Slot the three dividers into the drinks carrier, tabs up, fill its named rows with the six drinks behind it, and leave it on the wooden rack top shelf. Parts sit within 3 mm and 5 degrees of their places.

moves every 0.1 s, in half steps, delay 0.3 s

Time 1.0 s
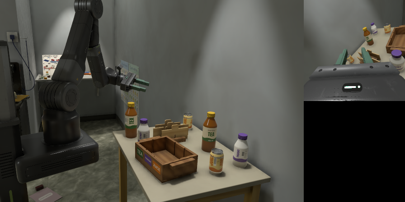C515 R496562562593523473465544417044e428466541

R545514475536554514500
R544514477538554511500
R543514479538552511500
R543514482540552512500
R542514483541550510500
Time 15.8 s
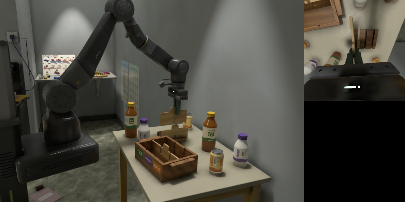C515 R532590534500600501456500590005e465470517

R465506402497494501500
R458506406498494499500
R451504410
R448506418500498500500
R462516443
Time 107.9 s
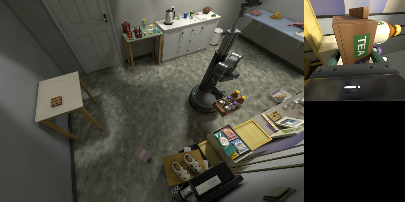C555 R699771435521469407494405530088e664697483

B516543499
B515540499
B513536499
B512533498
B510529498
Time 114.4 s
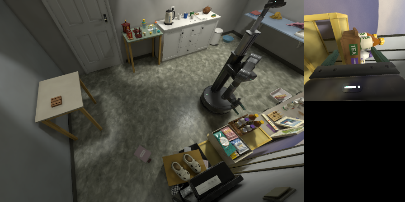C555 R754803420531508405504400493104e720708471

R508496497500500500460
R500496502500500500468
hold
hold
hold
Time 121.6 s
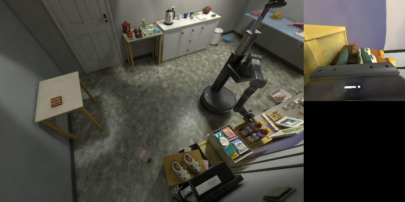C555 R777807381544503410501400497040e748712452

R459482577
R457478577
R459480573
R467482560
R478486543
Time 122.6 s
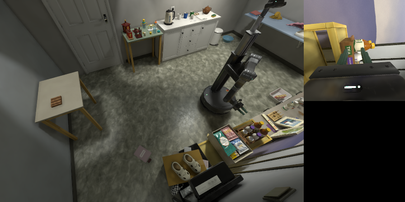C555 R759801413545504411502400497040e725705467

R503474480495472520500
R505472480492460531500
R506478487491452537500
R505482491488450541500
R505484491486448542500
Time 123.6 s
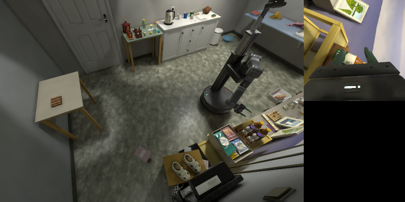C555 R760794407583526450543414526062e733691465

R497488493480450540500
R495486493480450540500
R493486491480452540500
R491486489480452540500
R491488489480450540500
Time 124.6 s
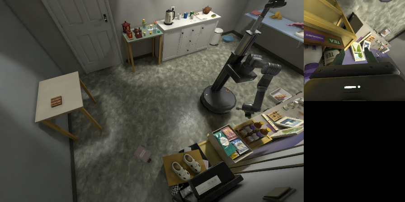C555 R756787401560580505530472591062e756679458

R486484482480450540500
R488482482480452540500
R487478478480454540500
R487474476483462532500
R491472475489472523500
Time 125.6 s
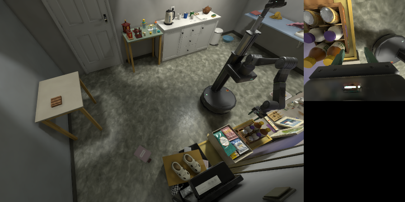C555 R749778391500600500463499593062e778665460

hold
hold
R501498504
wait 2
R502498502
hold
B503497500
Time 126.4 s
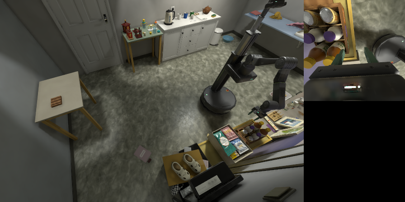C555 R749778391500600500464500593062e777664460

B512490500
B523480500
B533471500
B540466500
B541465500
B537468500
B529474500
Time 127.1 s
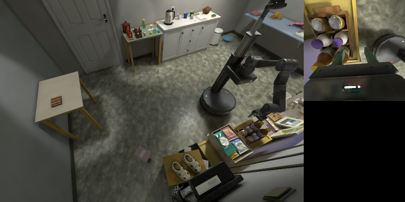C555 R744778381500600500464500593062e772665450

B519484499
B507494499
hold
hold
hold
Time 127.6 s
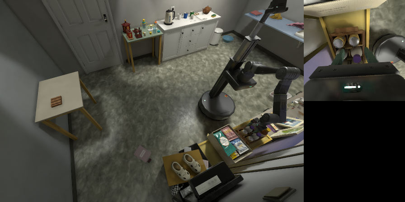C555 R732779359500600501464499593062e761664429

hold
hold
hold
R502502502
R500522502
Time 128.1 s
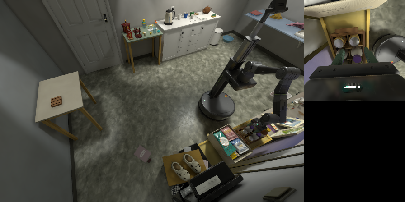C555 R732778360500600501464499593062e761664429

R498544502
R496562501
R498572502
R498566502498498500500
R500552502
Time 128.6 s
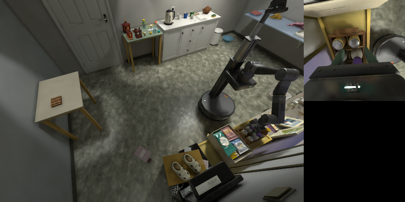C555 R732783360500600501464499593062e760667427

R500540502
R502534502
R502520502
hold
hold
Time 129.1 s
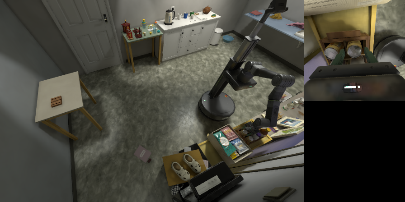C555 R731800360500600500463500593062e759678422

R500498502500500502486
hold
hold
hold
hold
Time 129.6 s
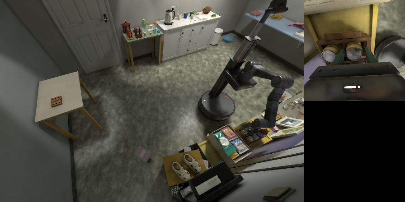C555 R731803360500600500463500593062e759680421

hold
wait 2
R502496502
R501494504500500500494
R501492508
R501496510
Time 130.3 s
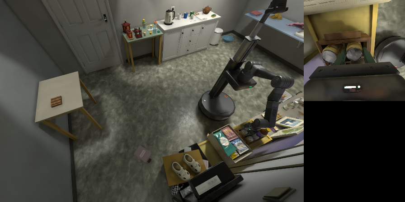C555 R731803360499600500463500593052e759680421

R501500508500500500510
hold
R500498502
hold
R502496502
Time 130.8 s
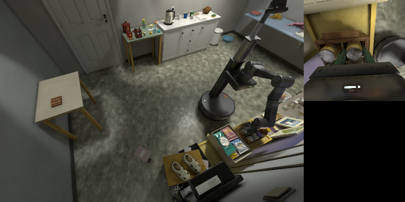C555 R731803361500600500463500593052e759679421

R502474502
R502454498
R511450481
R520462460
R526478443
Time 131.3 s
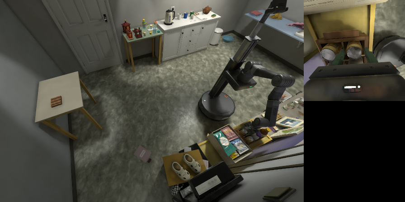C555 R731799361500600500463500593062e759677422

R529492435
R526498441
R521498454
R512498475
hold
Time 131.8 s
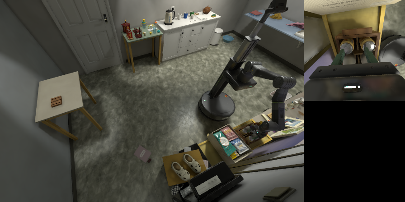C555 R737793348499600501463499593062e763680420

hold
hold
R500518502
R500538502
R502546502
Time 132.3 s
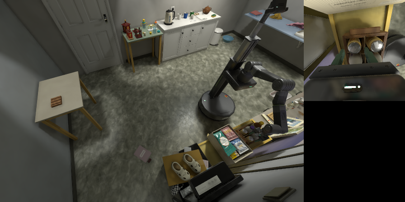C555 R739793343500600500463499593062e764685418

R502538500498500500500
R502524502
hold
hold
R502496502500500500486
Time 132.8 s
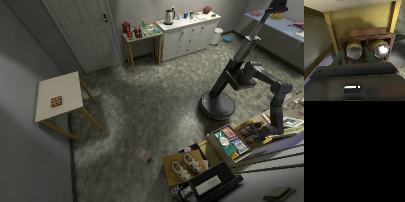C555 R739803343500600500463500593062e764691416

hold
hold
hold
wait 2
R500498502
R499496504500500500494
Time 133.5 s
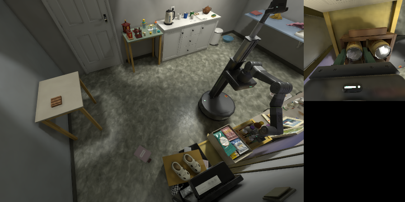C555 R739803343500600500463500593052e764692416

R497492508
R497496508
R499500506500500500510
hold
hold
hold
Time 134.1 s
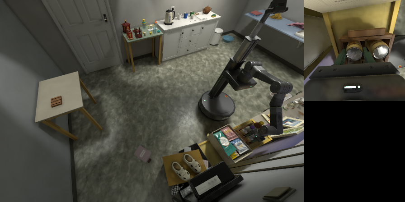C555 R738803344500600500463500593052e763691416

R502494502
R502470502
R502440502
R506418503
R513414506498500500486
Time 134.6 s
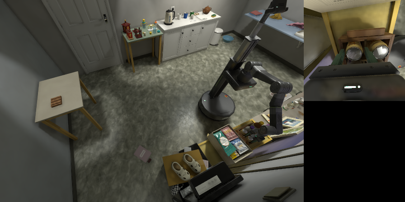C555 R738803344500600500463500593062e763691416

R539434513
R564462521
R570484522
R558494520
R533498513
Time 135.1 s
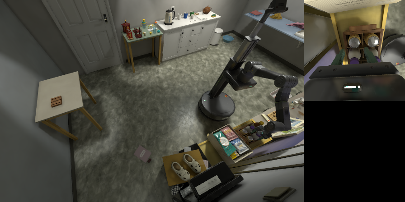C555 R742784345500600499463501593062e766677421

R511498506
hold
hold
hold
hold
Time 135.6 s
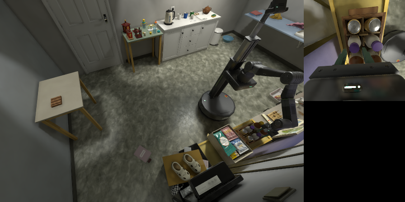C555 R754782349500600499463501593048e773671424

R500516502
R500534502
R502540502502500500500
R502534502
R502520502
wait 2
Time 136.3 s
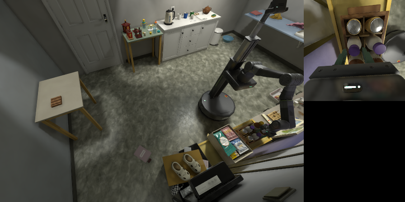C555 R754789349500600500463500593048e772675422

R500498500500500502460
R500498500500500502460
R502498502500500500460
hold
R500498502500500500462
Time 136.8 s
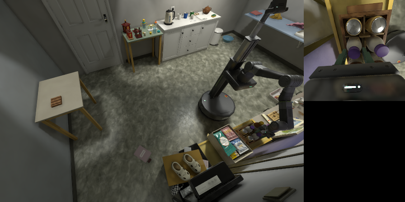C555 R754791349500600500463499593048e773677421

hold
R500496502
R499494504
R499492508
R499494508
R499500506498500500510
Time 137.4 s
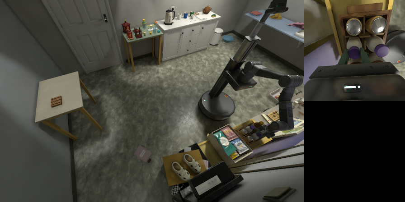C555 R754791349500600501463499593035e773677421

R499502504
hold
hold
hold
hold
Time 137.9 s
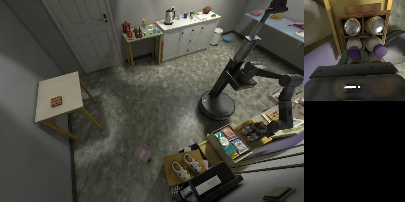C555 R753791350500600500463500593035e772676421

R502494502
R502470502
R502442502
R502418502
R503410508500500500503
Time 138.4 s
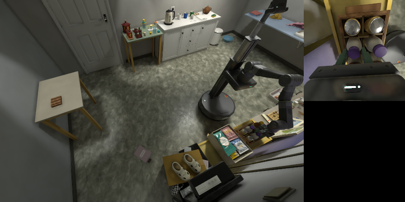C555 R753791350500600500463500593045e772676421

R514424530
R526446558
R534470577
R534490586
R532500577
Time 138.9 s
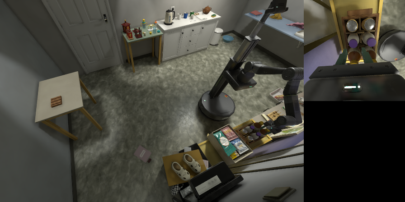C555 R754772353500600500463500593046e773663429

R526498560502500500500
R513498534
hold
hold
hold
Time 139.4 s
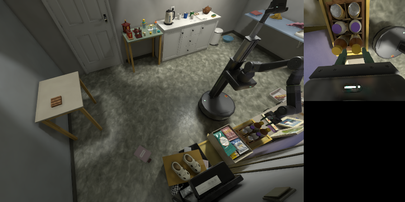C555 R763768372500600500463500593048e778648440

R502514502
R504528503
R504536501
R502534500
R500532502
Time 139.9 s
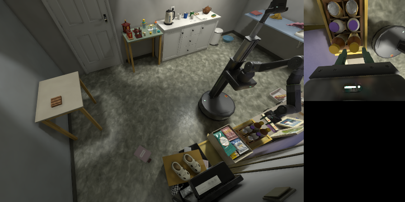C555 R763769374500600500463500593048e778648440

R500528502
R500516502
hold
hold
R500498502500500500460
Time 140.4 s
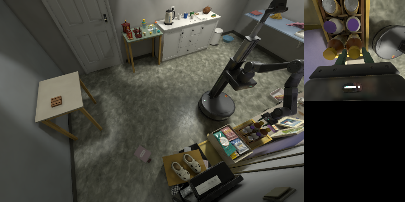C555 R764779373500600501463499593048e778653436

R500498502500500500460
R502498502500500500460
hold
R500498502498500500464
R500498502
hold
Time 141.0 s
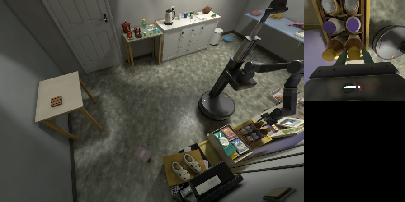C555 R764780373500600500463499593036e778654435

R500496502500500500500
R497492504
R497496504
R500500502
R500500502
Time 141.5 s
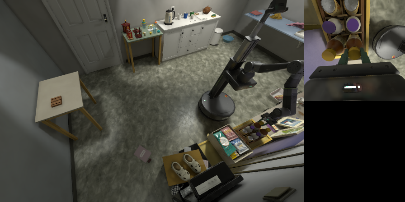C555 R764780374500600500463500593035e778653436

hold
hold
hold
R500498502500500500513
hold
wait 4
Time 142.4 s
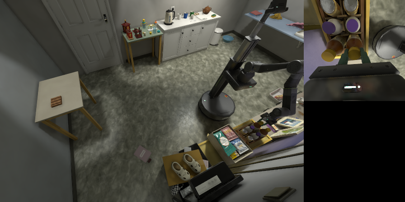C555 R763780374500600500463500593035e778653436

R502496502
R502476502
R499452504500500500529
R498434516
R494432531
